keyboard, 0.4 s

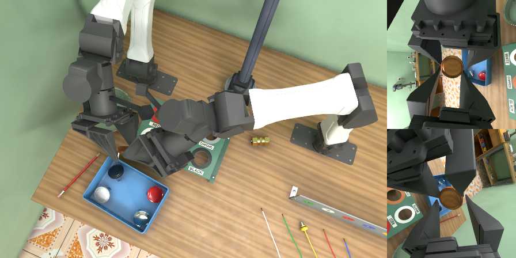R -154 703 168, 3 67 -74, -48 -64 -60, 60. L -133 693 165, -72 56 -41, 42 82 38, 46. Camera 950, 0 95 30, 100 0 0

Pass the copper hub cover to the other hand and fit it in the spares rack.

R> a19 f5 w3 L> d16 r1 w3 i1 e1 l1 x2
